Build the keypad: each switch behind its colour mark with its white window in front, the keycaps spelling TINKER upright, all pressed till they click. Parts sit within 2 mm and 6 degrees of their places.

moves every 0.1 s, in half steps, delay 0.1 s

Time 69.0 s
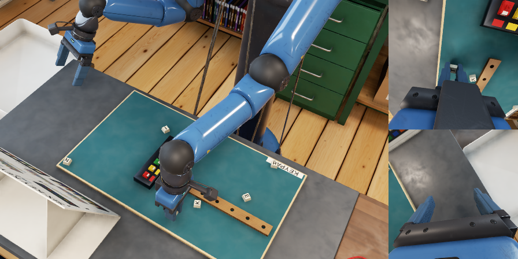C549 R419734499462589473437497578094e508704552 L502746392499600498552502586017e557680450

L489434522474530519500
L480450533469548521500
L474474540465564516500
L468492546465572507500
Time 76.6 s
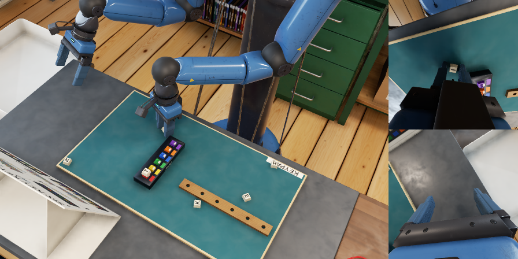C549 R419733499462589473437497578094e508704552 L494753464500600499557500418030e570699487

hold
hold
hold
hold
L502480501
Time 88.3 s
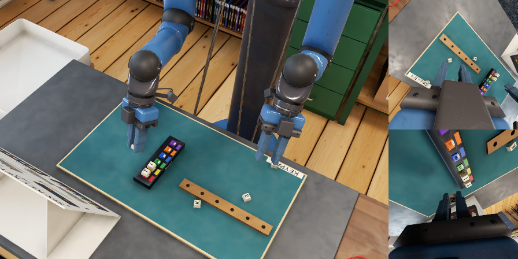C549 R478733431491595470569484429017e501700526 L557715411479588457403478503030e600704498

R564500499553460497500
R539508500534476497500
R518518501517488499500
R503526502507496500500 L499498502
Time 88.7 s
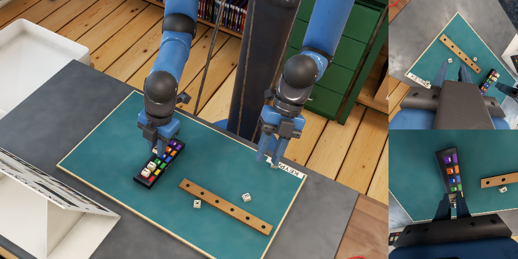C549 R490735431496600501584504446017e502693509 L557715411478588457403478503030e600704498

R500528500
R500526500
R500520500
R500510500
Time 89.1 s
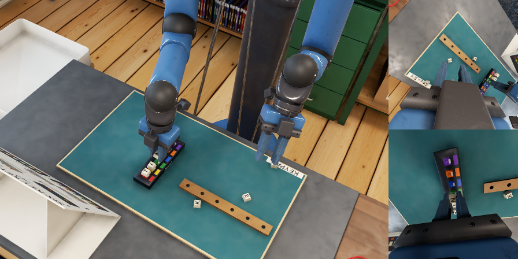C549 R490741431496600503585505447017e502693508 L557715411478588457403478503030e600704498

hold
hold
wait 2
R498508499
R497516498
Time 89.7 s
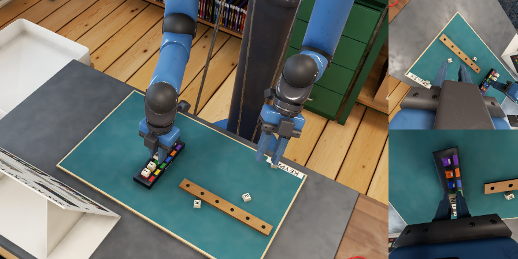C549 R490742431496600502585505447017e502693508 L557715411478588457403478503030e600704498

R498514499
R500510500
R500512500
R499514502
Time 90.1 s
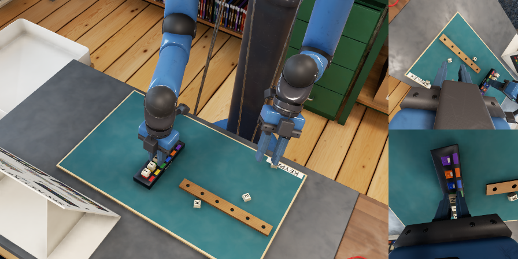C549 R490745430496600502585505447017e502693508 L557715411478588457403478503030e600704498

R499516502
hold
R499506502
R499498502
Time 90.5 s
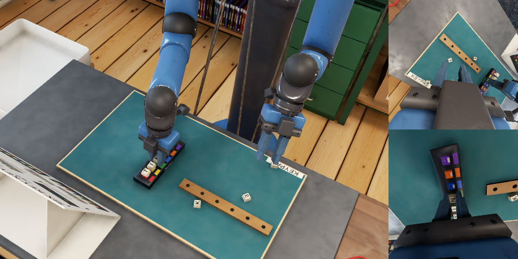C549 R490745430496600502585505447017e502693508 L557715411478587457403478503030e600704498

R499494502
hold
R500492500
hold
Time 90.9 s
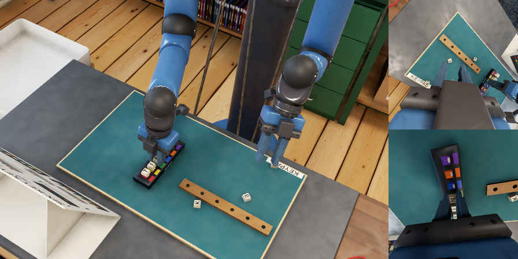C549 R490745430496600503585505447017e502693508 L557715410479588457403478503030e600704498

hold
hold
R500500500
R502502501500500500513
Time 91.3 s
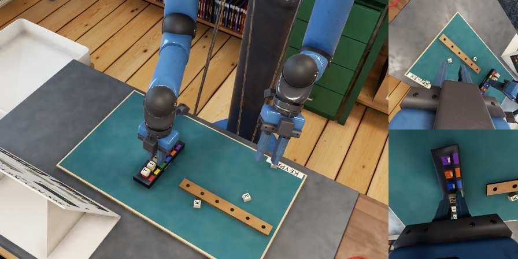C549 R490744430496600502585505447017e502693508 L557715411478588457403478503030e600704498

R501502503
hold
hold
R500500500
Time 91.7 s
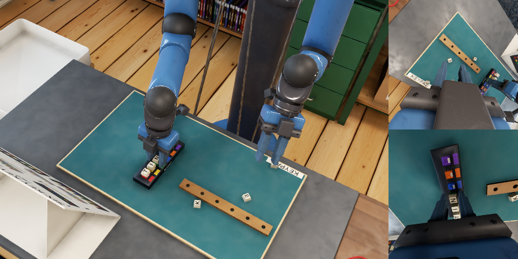C549 R490745430496600502585505447030e502693508 L557715411478588457403478503030e600704498

hold
hold
hold
R502488501 L496500500501500498500
R499474502497500501500 L486500496502502497495
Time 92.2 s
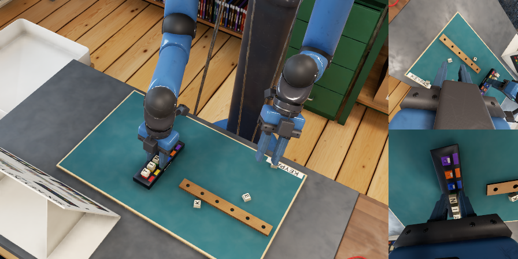C549 R490745430496600502585505447030e502693508 L557715411478588457403478503030e600704498

R494460506484502500500 L466506491504506498500
R486452515468504502500 L443512487507508497500
R468450534456508504500 L421522483511510497500
R449454553448512506500 L409530480515512498500
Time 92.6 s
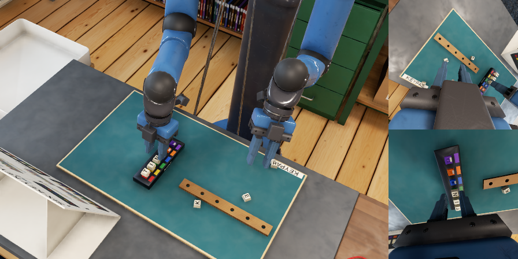C549 R489737432495599490584499446030e502696515 L550717409479589460402480506025e597704492

R433460572449518507500 L405542480525510489500
R423466582458524507500 L404552477535508481500
R418472586476528504500 L415564479538508476500
R419474584492530502500 L431572482534506474500
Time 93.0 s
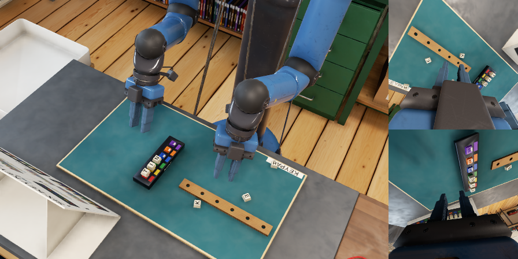C549 R475727447486589457577482439030e504703543 L529726404485597479401487510025e583700475

R417474583499532502500 L458572489525504482500
R415472587500534500500 L480564495515502490500
R417470590501534498500 L493548500
R419470591502536501500 L499532502501500498500
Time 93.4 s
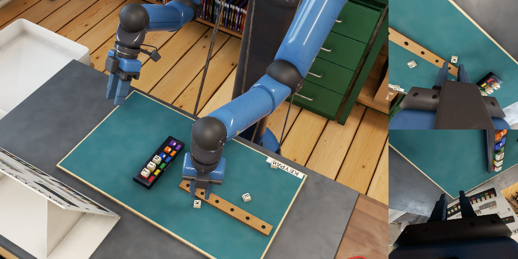C549 R457722465476587458561480423030e508704553 L518742402499600499401500512025e571693462

R426476579502532501500 L502518501
R438482563502528501500
R458486542502520501500
R478492522502510501500
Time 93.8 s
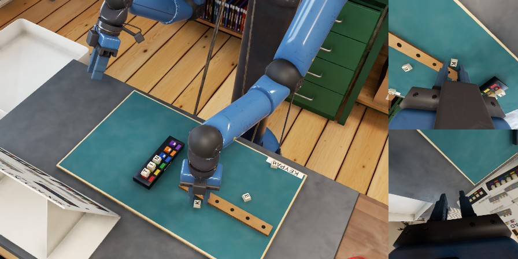C549 R441716483467588465541480411030e509704554 L518746402500600500401500512025e570692462

R490498508
R498500503500502500500
hold
hold
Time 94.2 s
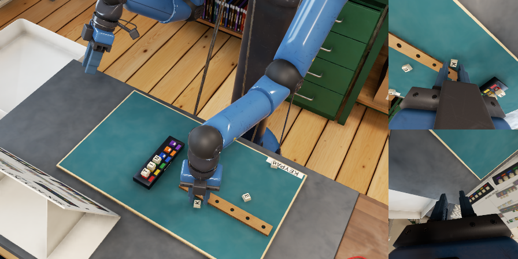C549 R438715486465588467537480409030e509704553 L518746402500600500401500512025e570692462

L498510499
L497522498
L498520499499498502500
L500510500
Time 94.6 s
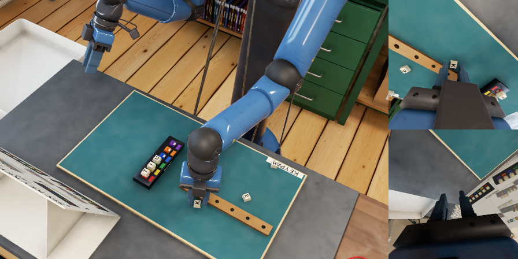C549 R438715486465588467536480409030e509704553 L518749402500600500401500512025e570692462

L497504501500500500500
L490500501
L483498501
L477500503
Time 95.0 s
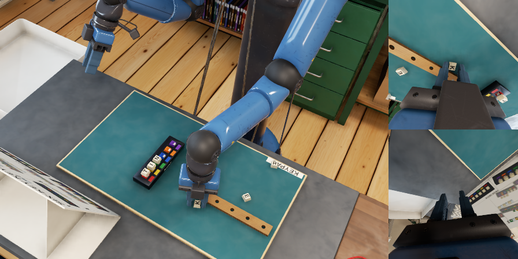C549 R439715486465588467536480409030e509704553 L517750402500600500401500512025e569692462

L479500504
L485498502
L493500500
hold
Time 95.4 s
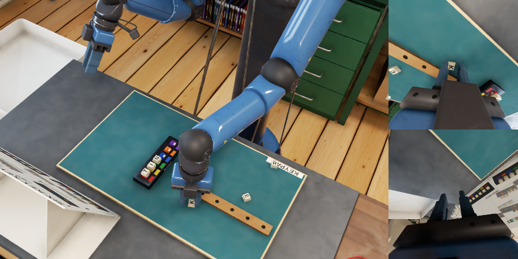C549 R438715486465588467536480409030e509704553 L513750402500600500401500512025e567691461

L504498500
L507498500
L507500500
hold
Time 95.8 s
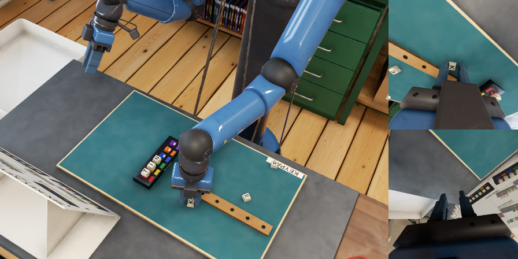C549 R438715486465588467537480409030e509704553 L513750402500600500401500512025e567691461

hold
hold
L500506500
L500512500
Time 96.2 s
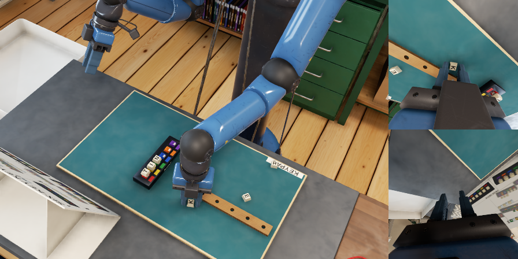C549 R438715486465588467536480409030e509704553 L513750402500600500401500512025e567691461

L501510498
L501506498
hold
hold
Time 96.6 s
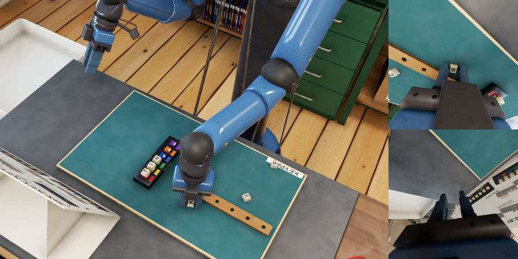C549 R438715486465588467536480409030e509704553 L514753402500600500401500512025e567691461

L501498503500500500475
hold
L500500500
hold
hold
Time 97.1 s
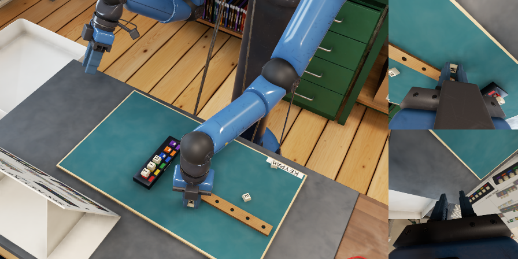C549 R438715486465588467536480409030e509704553 L514753402500600500401500512017e568691461

hold
L500480500
L499456502499500502500
L494436510490502508500
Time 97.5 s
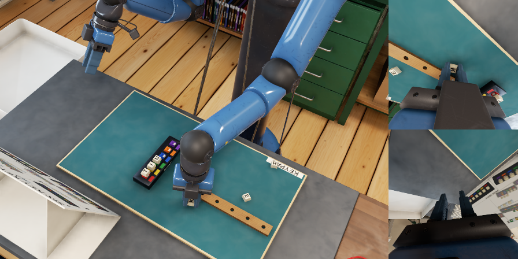C549 R438715486465588467536480409030e509704553 L513749402500600499401500512017e568691461

L488426523481508516500
L472434551476518521500
L453450582477528519500
L438472603489538503500
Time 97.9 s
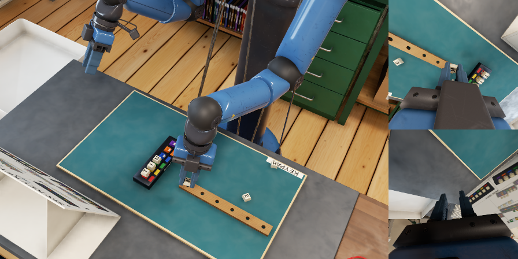C549 R439715486465588467536480409030e509704553 L509735410486598486403490522017e573696469

L431492610503542483500
L438502596514536469500
L453506574516528465500
L473512545513518475500
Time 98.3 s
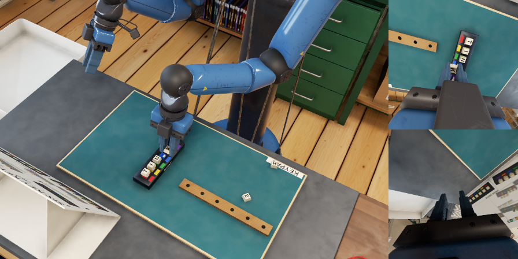C549 R438715486465588467536480409030e509704553 L496733432497600492412502548017e567695476

L490520520507508488500
L499526506
L499528502
L500526500
